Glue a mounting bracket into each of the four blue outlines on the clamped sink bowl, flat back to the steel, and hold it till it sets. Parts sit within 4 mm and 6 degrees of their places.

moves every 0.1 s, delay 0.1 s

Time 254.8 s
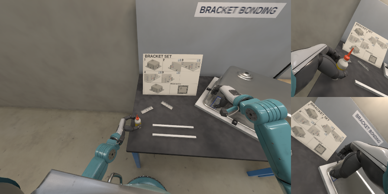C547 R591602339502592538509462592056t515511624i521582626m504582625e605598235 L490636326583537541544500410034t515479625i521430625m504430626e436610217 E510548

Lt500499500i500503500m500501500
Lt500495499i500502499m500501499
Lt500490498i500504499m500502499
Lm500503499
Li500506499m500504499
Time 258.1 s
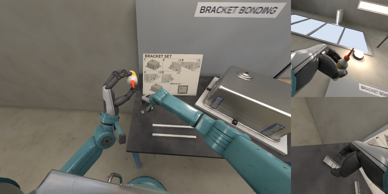C547 R503642356500600500450500587046t515516624i521577625m504577625e564584282 L490554322572474565549585479030t516477624i521433626m504432626e422612238 E510548

hold
hold
hold
R500501500 L500500500
R500503500t500508500i500495500m500498500
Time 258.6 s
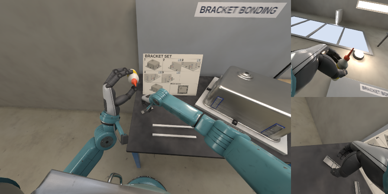C547 R503642356500600500450500587046t515516624i521577625m504577625e564584282 L490554321572475565549585479030t516477624i521433626m504432626e422612237 E510548

R500505500t500502500i500497500
R500505500499501500500t500505500i500496500m500498500
R499505500t501514497i500490498m500494499
R500505500t500502500i500498500m500499500
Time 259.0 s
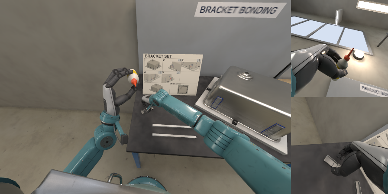C547 R503644356500600500451500587037t516522624i521573625m504575625e563584282 L490554321572475565549585479030t516477624i521433626m504432626e422612237 E510548

R500505500t499496501i500502501m500500501
R500504500i500505501
R500504500
R500505500
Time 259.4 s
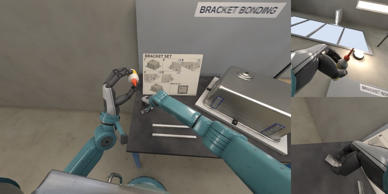C547 R503646356500600499451500587037t515521624i521573626m504574626e562584282 L490554321572475565549585479030t516477624i521433626m504432626e422612237 E510548

R500505500
R500503500e500498502
R500503500e501496503
Re501496503
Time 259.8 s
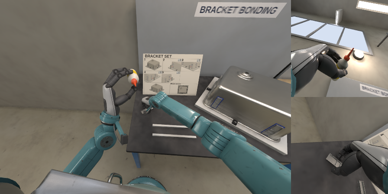C547 R503648356500600500451500587038t515521624i521573625m504574626e562584282 L490554321572475565549585479030t516477624i521433626m504432626e422612237 E510548

R500503500
hold
R500500500
hold
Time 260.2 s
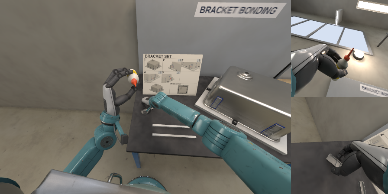C547 R503648357500600500451500587037t515521624i521573625m504573625e562583283 L490554321572475565549585479030t516477624i521433626m504432626e422612237 E510548

hold
Rm500501500
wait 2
Rt500504500i500497500m500497500
Rt500506500i500495500m500495500
Ri500495500m500495500
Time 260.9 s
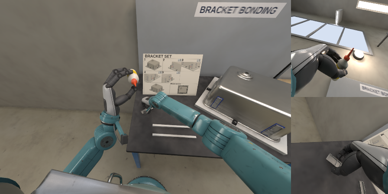C547 R503648356500600500451500587032t515524625i521571625m504571625e562583283 L490554321572475565549585479030t516477624i521433626m504432626e422612237 E510548

R500500499t500505500i500495500m500495500
Rt500505500i500495500m500495500
Rt500505500i500495500m500495500
Rt500501500i500499500m500499500
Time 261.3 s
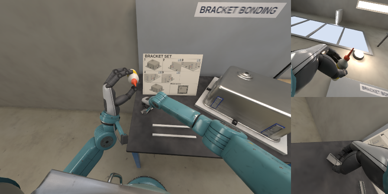C547 R503648356500600500451500587023t515527625i521565626m504565626e562583283 L490554321572475565549585479030t516477624i521433626m504432626e422612237 E510548

Rt501506498i500497499m500499499
Rt501511497i500494498m500497498
Rt501514496i500492497m500496498
hold
Ri499491498m500495499
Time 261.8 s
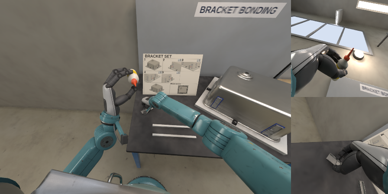C547 R503648356500600500451500587021t515529624i521565625m504566625e562583282 L490554321572475565549585479030t516477624i521433626m504432626e422612237 E510548

hold
hold
hold
R500496500
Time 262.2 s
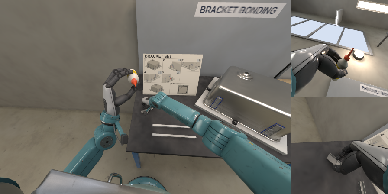C547 R503648356500600500451500587021t515529624i521565626m504565626e562583283 L490554321572475565549585479030t516477624i521433626m504432626e422612237 E510548

R500491500
R501483501
R502477500501499501500
R510473496504494510500
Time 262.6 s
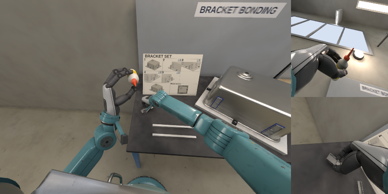C547 R503643356500600500451500587021t515529624i521565626m504565626e566582283 L490554321572475565549585479030t516477624i521433626m504432626e422612237 E510548

R521473491508489519500
R533476486512490523500
R539479483515493523500
R546486477518500521500
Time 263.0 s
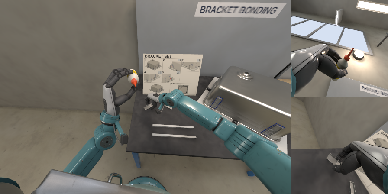C547 R512632352473596512444474578021t515529624i521565626m504565626e590586272 L490554321572475564549585479030t516477624i521433626m504432626e422612237 E510548

R551492472519507519500
R553498468517512514500
R551501467513516509500
R548502467508520504500
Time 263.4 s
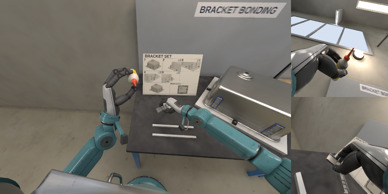C547 R533628341456580540462443573021t515529624i521565626m504565626e605596243 L490554321572475564549585479030t516477624i521433626m504432626e422612237 E510548

R548501468504522500500
R548499467499524496500
R547495467495526493500
R545491468490526490500
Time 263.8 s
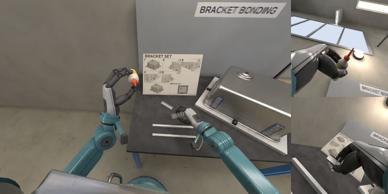C547 R553627328472579554486441579021t515529624i521565626m504565626e593606212 L490554321572475564549585479030t516477624i521433626m504432626e422612237 E510548

R540488471486524489500
R531488478486519491500
R522490484488514493500
R512495491492508496500
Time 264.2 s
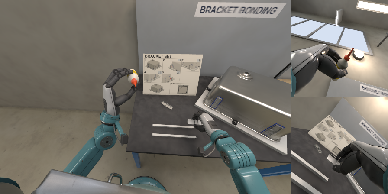C547 R570622317499590544505456590021t515529624i521565626m504565626e583609206 L490554321572475565549585479030t516477624i521433626m504432626e422612237 E510548

R504498497497503498500
hold
hold
hold
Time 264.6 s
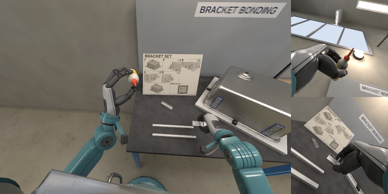C547 R572621315503592540508460591021t515529624i521565626m504565626e582610206 L490554321572475565549585479030t516477624i521433626m504432626e422612237 E510548

B500496498
B501487493
R502501499 B501476487
B502467482
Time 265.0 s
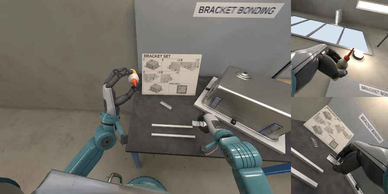C547 R572621315504592539508460591021t515529624i521565626m504565626e584610205 L491554321572474564549585479030t516477624i521433626m504432626e425612238 E510548

B502459478
R500500500 B502451474
B502445471
B502440468
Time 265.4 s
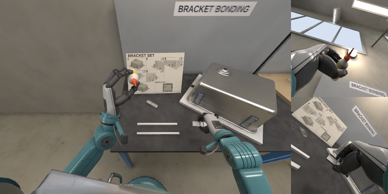C547 R572621315504592539508460592021t515529624i521565626m504565626e586610204 L490554321572474565549585479030t516477624i521433626m504432626e426612238 E510548

B502436466
B502434464
B502434464
B502435465
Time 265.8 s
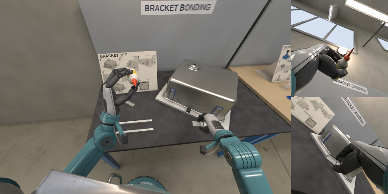C547 R572621315503592539508460591021t515529624i521565626m504565626e586610204 L490554321572475565549585479030t516477624i521433626m504432626e426612238 E510548

B502438467
B502442469
B502447471
B502454474
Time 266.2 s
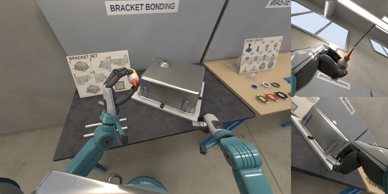C547 R572621315503592539508460591021t515529624i521565626m504565626e585610205 L490554321572475565549585479030t516477624i521433626m504432626e425612238 E510548

Rt500513497m500495498 B502462479
B501470484
B501479489
B501489494
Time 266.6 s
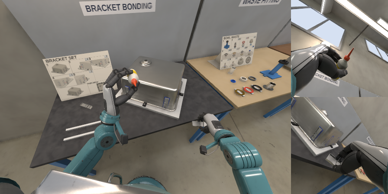C547 R572621315503592539508460591021t514528624i521564626m504565625e583610206 L490554321572475565549585479030t516477624i521433626m504432626e423612237 E510548

B503495500
B511493506
B522486512
B534478517
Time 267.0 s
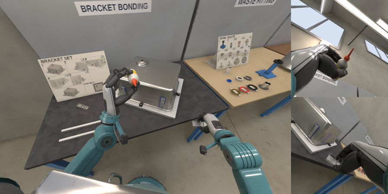C547 R572621315504592540508460591021t514528625i521564626m504565625e584610209 L491554321572474565549585479030t516477624i521433626m504432626e424612239 E510548

B542472521
B547468523
B550467525
B549468525
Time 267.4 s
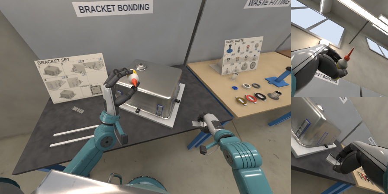C547 R572621315504592539508460591021t514528625i521564626m504565625e585610210 L490554321572475565549585479030t516477624i521433626m504432626e424612239 E510548

B545471523
B538475519
B529480515
B518487509
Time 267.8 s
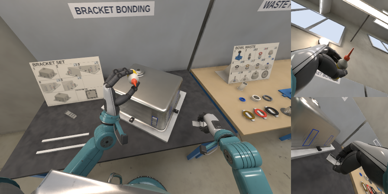C547 R572621315503592539508461592021t514528625i521564626m504565625e583610207 L490554321572475565549585479030t516477624i521433626m504432626e423612238 E510548

B507495504
hold
hold
hold
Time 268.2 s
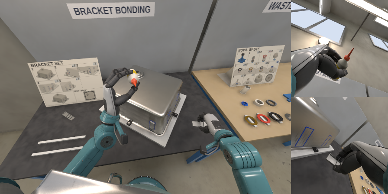C547 R572621315503592539508460591021t514528625i521564626m504565625e582610206 L490554321572474565549585479030t516477624i521433626m504432626e422612237 E510548

hold
hold
hold
hold
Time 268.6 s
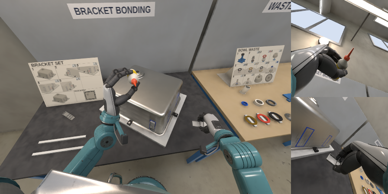C547 R572621315503592539508460591021t514528625i521564626m504565625e582610206 L490554321572475565549585479030t516477624i521433626m504432626e422612237 E510548

hold
R498497500502498506500
R495494500505496512500
R493490501507494519500
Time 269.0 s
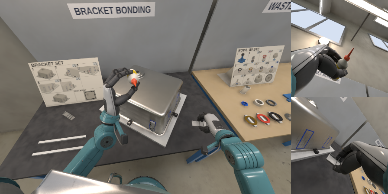C547 R570620315494590543509458590021t514528625i521564626m504565625e584609204 L490554321572475565549585479030t516477624i521433626m504432626e422612237 E510548

R490487502507493523500
R488485503507492526500
R487484503506491526500
R486482504504491526500
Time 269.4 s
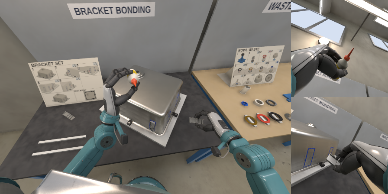C547 R564613316458577548515453587021t514528625i521564626m504565625e594604203 L490554321572475565549585479030t516477624i521433626m504432626e422612237 E510548

R484480504503491527500 L500500501501499501500
R482479505502490527500 L501501504504497504500
R481478506500490527500 L503502507507494508500
R481478507499491526500 L506503512511491512500
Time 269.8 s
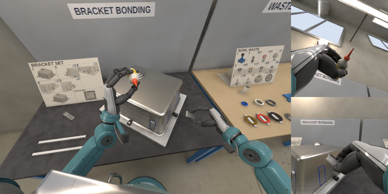C547 R555603318425552541520458589021t514528625i521564626m504565625e606597208 L491554323570475567544589486030t516477624i521433626m504432626e421612240 E510548

R480477506498492525500e509496519 L507502514514489516500
R479476507497492525500e492509517 L508502515514487518500
R477474507496491526500 L508502515513487518500
R476473508496490527500 L508501515513487518500
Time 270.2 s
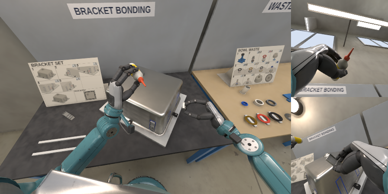C547 R545592321407522529522470593021t514528625i521564626m504565625e605600216 L494555330563478574521597512030t516477624i521433626m504432626e421611249 E510548

R475472508495490527500 L509501515513486519500
R475472509494491526500 L509501515512486519500
R475472509493491525500 L510501515512486518500
R475471509493490525500 L510501516512485518500
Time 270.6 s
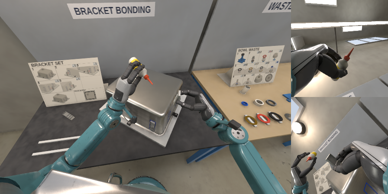C547 R534578324402485515517486598021t514528625i521564626m504565625e594606226 L498556336553479582489594531030t516477624i521433626m504432626e421610257 E510548

R476472509493490524500 L510501516511485518500
R480477508494491520500 L508501513508488515500
R485483506496493515500 L506501510506491511500
R492491503498496508500 L504500505504495506500
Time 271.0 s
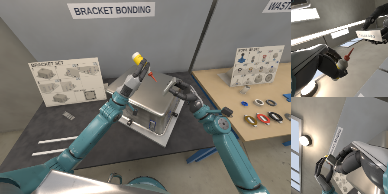C547 R526567327410457505506498600021t514528625i521564626m504565625e585609234 L501556343541477588463584539030t516477624i521433626m504432626e424610262 E510548

R497497501499499503500t502513496
R500500500 L500500500
hold
hold
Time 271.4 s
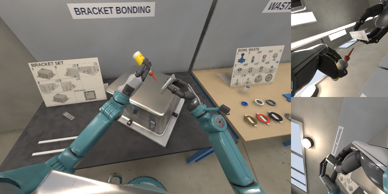C547 R525566328411455504505499600021t515528624i521564626m504565625e584610234 L501556343541477588461583540030t516477624i521433626m504432626e424610262 E510548

hold
L505507489
L510513480
L511512482
L510508489
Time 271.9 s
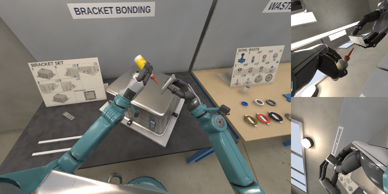C547 R525566328411455504505499600021t515528624i521564626m504565625e584610234 L504560338541477588461583540030t516477624i521433626m504432626e426612257 E510548

L507506494
L504503497
L504495498
L506488499
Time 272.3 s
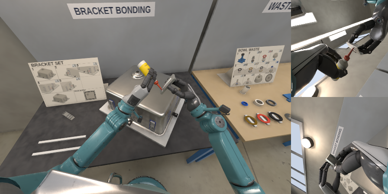C547 R525566328411455504505499600021t515528624i521564626m504565625e584610234 L506562335540477588461583540030t516477624i521433626m504432626e427612255 E510548

L507486500
L507486500
L507485499
L507485499
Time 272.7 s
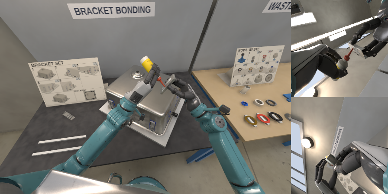C547 R525566328411455504505499600021t515528624i521564626m504565625e584610234 L509556335541477588461583540030t516477624i521433626m504432626e431612258 E510548

L507485500
L506486500
L501489502
L495493505
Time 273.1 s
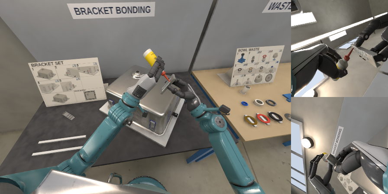C547 R525566328411455504505499600021t515528624i521564626m504565625e583610234 L512550335541477588461583540030t516477624i521433626m504432626e434612260 E510548

L488497509
L483500511
L481505511t499492499
L483508509
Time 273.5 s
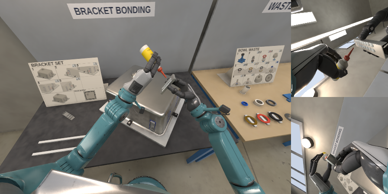C547 R525566328411455504505499600021t515528624i521564626m504565625e584610234 L507549339541477588461583540030t516477624i521433626m504432626e428611263 E510548

L490507505
hold
hold
hold
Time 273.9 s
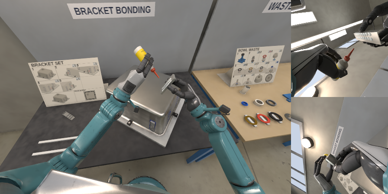C547 R525566328411455504505499600021t515528624i521564626m504565625e584610234 L503551341541477588461583540030t515478625i521433625m504432626e426610263 E510548

R510507496499501495500 L498500499498505498500
R520515491497504490500 L497501497496511496500
R529526487498508487500 L495504495496517493500
R533535486500511486500e516495463 L492508493496521489500t501491498
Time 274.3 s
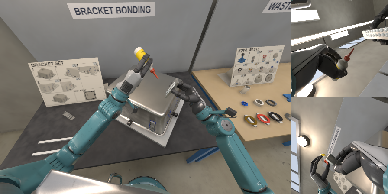C547 R533573325406467511512501599021t515528624i521564626m504565625e592607227 L502552340552478582472587541030t515478625i521433625m504432626e419608265 E510548

R531541487502515487500e498501459 L488513490497522487500
R527545488503518489500e478508459 L487515488497522487500
R522549490504519490500 L486514487495521486500
R519551492503518491500 L486512486493520485500
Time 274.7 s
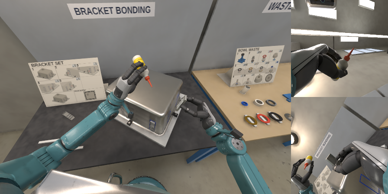C547 R545593320408483534535493593021t515528624i521564626m504565625e584610210 L497557334571470564503592539030t516477624i521433625m504432626e411603268 E510548

R515552495501517493500e454508480 L487509484489517485500
R512553497499515494500e465504488 L489504483484513485500
R508553500495510494500e488501496 L491498483481509486500
R504551503490504493500 L493494485479506486500e502508471
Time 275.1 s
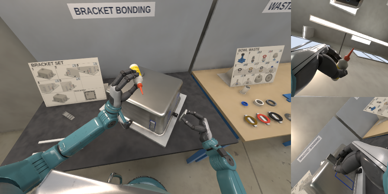C547 R551616320415492553553490584021t515528624i521564626m504565625e570612204 L492559327576467556530594515030t516477624i521433625m504432626e409605260 E510548

R502541506488499494500 L495491487478504487500e508511465
R500527506489495495500e523498509 L496489488478502488500e517513459
R500513504493496497500 L498490490481500491500e522512461
L499492493486499494500
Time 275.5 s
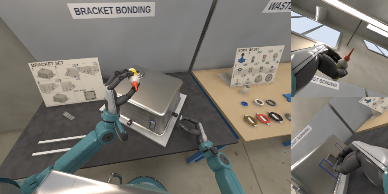C547 R551629322413506550550499587021t515528624i521564626m504565625e577611208 L490555322573473563546587484030t516477624i521433625m504432626e415610244 E510548

R500500500 L499495496493499496500
hold
hold
hold
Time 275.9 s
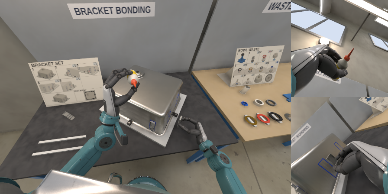C547 R551629322413506550550499587021t515528624i521564626m504565625e578611207 L490554321572474565549585479030t516477624i521433625m504432626e419611239 E510548

R493500503499500500500
R487501507
R484501509
R484501509499500500500
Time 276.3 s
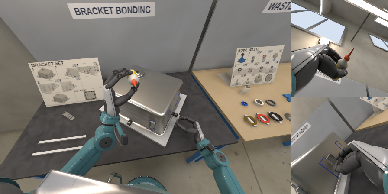C547 R546630324413506549550500587021t515528624i521564626m504565625e576612210 L490554321572474565549585480030t516477624i521433625m504432626e419611240 E510548

R486501508
R487501507
R489501505
R493500504
